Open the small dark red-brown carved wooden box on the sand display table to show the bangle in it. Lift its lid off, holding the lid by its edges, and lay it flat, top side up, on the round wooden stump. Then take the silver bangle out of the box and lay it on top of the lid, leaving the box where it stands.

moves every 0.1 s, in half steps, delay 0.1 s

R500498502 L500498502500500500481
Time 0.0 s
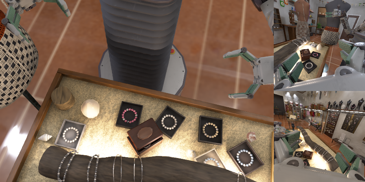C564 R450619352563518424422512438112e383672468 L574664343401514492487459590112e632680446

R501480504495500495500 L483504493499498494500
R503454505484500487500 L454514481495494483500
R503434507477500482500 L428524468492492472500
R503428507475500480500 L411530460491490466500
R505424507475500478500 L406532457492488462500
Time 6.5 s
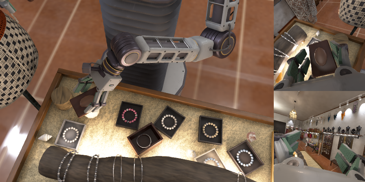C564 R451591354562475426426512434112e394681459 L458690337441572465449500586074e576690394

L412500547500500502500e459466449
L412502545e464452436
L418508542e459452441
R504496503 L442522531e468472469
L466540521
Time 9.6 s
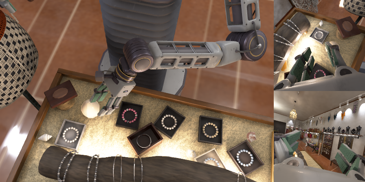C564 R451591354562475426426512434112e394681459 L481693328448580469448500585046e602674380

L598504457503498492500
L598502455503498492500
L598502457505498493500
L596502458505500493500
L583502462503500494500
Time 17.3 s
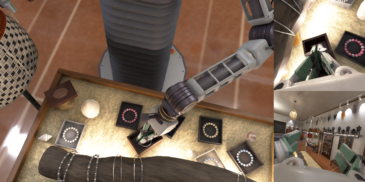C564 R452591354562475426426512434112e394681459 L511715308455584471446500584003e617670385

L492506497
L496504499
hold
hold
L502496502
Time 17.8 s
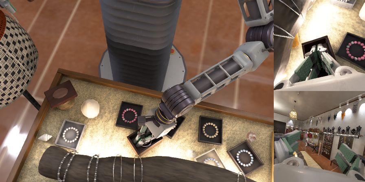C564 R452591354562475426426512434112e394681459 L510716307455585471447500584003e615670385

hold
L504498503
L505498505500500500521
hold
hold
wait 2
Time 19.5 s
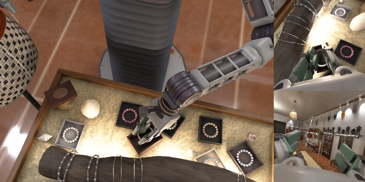C564 R452591354562475426426512434112e394681459 L510697307455585472447500585025e617665381

hold
hold
L475492514
L449486528
L427480541
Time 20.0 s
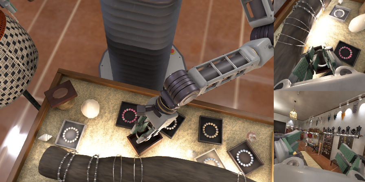C564 R452591354562475426426512434112e394681459 L505696310455585472447500585025e614666380

L418478544
L414478547
L412478547
L411482549
L413486549e427518488
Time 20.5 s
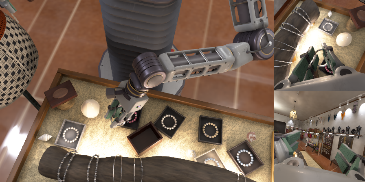C564 R452591354562475426426512434112e394681459 L483692321455585472447500585025e598669375

L413488549
L414490547
L414490547498500502500
L413494549
L416498547
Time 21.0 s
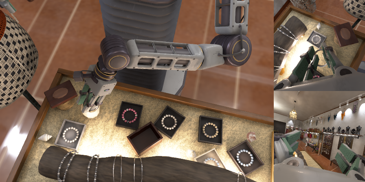C564 R451591354562475426426512434112e394681459 L459690334455585471447500585025e579672373

L416498545
L416498547
L418500548
L427506541
L444514532e454484497
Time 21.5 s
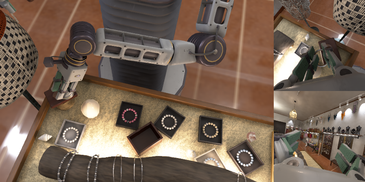C564 R451591354562475426426512434112e394681459 L437692345455585471447500585025e559671374

L469526519e479486495
L493534507
L504534503
L504524501
L502510502
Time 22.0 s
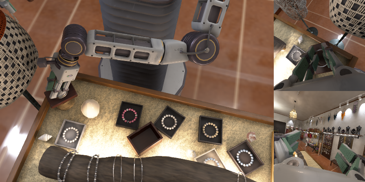C564 R452591354562475426426512434112e394681459 L433700348455585471446500584025e557671374

hold
hold
L504496501
hold
hold
L504496501
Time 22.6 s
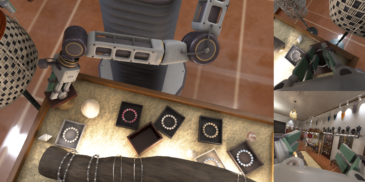C564 R451591354562475426426512434112e394681459 L433700348455585471447500585025e557671374

hold
hold
hold
L502496500500500500490
L502496500500500500490
L502496500500500500490
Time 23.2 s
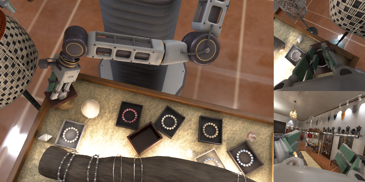C564 R451591354562475426426512434112e394681459 L433700347455585471447500585018e557671374

L504496503500500500488
hold
hold
L504484503
L507458505
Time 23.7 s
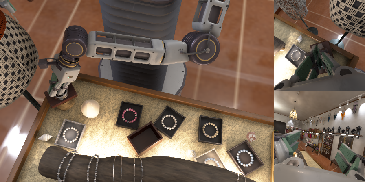C564 R451591354562475426426512434112e394681459 L433700348455585472447500585003e557671374

L517434509498500502540
L528426517497500506540
L539422524494500511540
L550416532492500515540
L553420535489500517540
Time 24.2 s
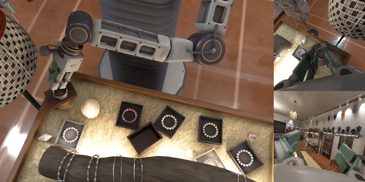C564 R451591354562475426426512434112e394681459 L439683351450581469447500585041e565669371

L546434530492500515540
L531456521494500509500
L515478510
hold
hold
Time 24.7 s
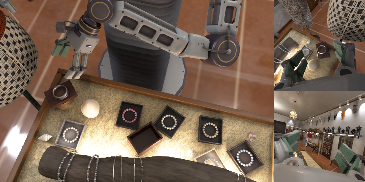C564 R451591354562475426426512434112e394681459 L448671357444574464447500585090e571669371

hold
hold
hold
hold
hold
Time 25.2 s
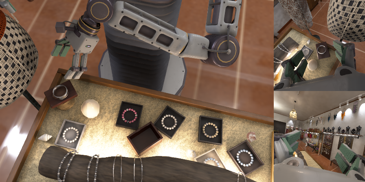C564 R452591354562475426426512434112e394681459 L447671357444575464447500585090e571669371

hold
hold
hold
hold
hold
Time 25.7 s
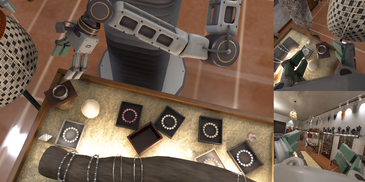C564 R451591354562475426426512434112e394681459 L447671357444575464447500585090e571669371

done
